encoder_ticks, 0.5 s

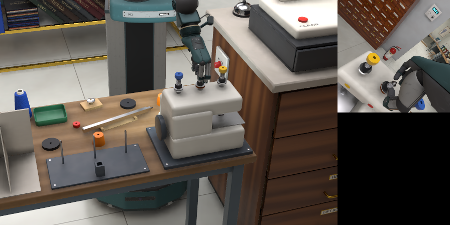R joints -14 37 88 19 0, 694 178 236, 0 -1 -100, 97 25 0, 14, tips 17 27 106, 17 67 107, 7 44 74. Torso joints 641. Camera 2134 -46 1090, -83 7 -56, 8 100 2
1884,2465,3048,2261,2043,14,17,27,106,17,67,107,7,44,74,641

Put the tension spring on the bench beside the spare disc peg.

1884,2468,3048,2257,2044,7,18,32,106,18,62,107,7,43,74,641
